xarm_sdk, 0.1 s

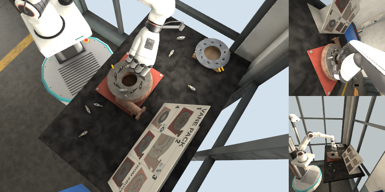R 577 262 73, -20 -31 -93, 76 -65 6, 9, tips 24 45 155, 25 89 157, 9 62 105, -14 57 94, -30 55 85. Base. Camera 940 62 881, -27 17 -95, 54 84 0
arm.set_servo_cartesian([577.2, 261.8, 73.0, 176.6, 21.1, 48.0])
arm.set_gripper_position(56)
arm.move_thumb(24.2, 45.3, 154.5)
arm.move_index(25.0, 88.8, 156.6)
arm.move_middle(9.1, 62.3, 104.9)
arm.move_ring(-14.0, 57.2, 93.6)
arm.move_little(-30.0, 55.3, 84.5)
base.move(0.0, 0.0, 0.0)

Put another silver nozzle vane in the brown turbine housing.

arm.set_servo_cartesian([575.2, 289.8, 84.5, 178.2, 18.0, 54.1])
arm.set_gripper_position(58)
arm.move_thumb(24.2, 45.0, 154.5)
arm.move_index(24.3, 88.9, 156.4)
arm.move_middle(9.1, 62.5, 104.4)
arm.move_ring(-14.1, 57.2, 93.7)
arm.move_little(-30.1, 55.4, 84.3)
